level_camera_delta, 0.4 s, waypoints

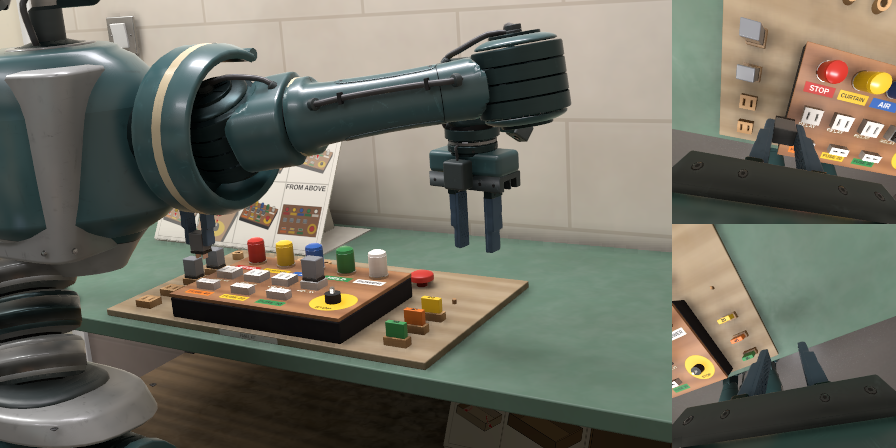R 154 367 1236, -1 100 0, 73 0 -69, 39. L -261 413 1544, 0 100 -1, 84 0 -55, 27. Base. Camera 530, -2 26 97, 100 9 0

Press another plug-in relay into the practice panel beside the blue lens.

R500500500 L586503451500500500493 B500500500
